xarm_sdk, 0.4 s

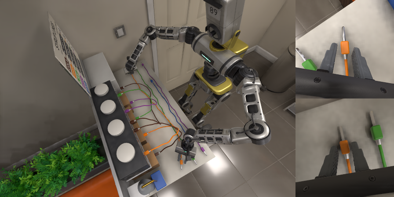R 488 -469 873, -3 -50 -87, -100 7 0, 27. L 516 376 877, 38 32 -86, 65 -76 0, 30. Base. Camera 660 432 1821, -16 -50 -85, -88 47 -12
right.set_servo_cartesian([487.9, -468.6, 873.1, -179.9, -29.8, -94.0])
right.set_gripper_position(207)
left.set_servo_cartesian([515.7, 375.6, 877.2, 179.9, -30.2, 40.4])
left.set_gripper_position(231)
base.move(0.0, 0.0, 0.0)

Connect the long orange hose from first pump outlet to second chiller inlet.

right.set_servo_cartesian([487.2, -470.7, 867.2, -179.8, -29.8, -94.0])
left.set_servo_cartesian([518.8, 377.9, 867.5, 179.8, -30.3, 40.6])
